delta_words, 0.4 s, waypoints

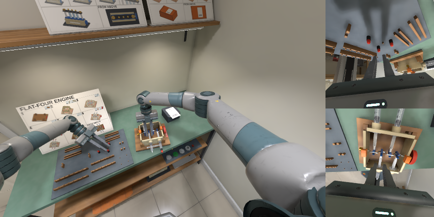R -88 681 478, 6 97 -25, 97 0 23, 21. L -362 724 402, 68 71 -20, 28 0 96, 21. Base. Head -13 43. Camera 788, 0 69 73, 100 0 0

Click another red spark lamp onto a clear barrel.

R right 0 L right 1 down 33 away 1
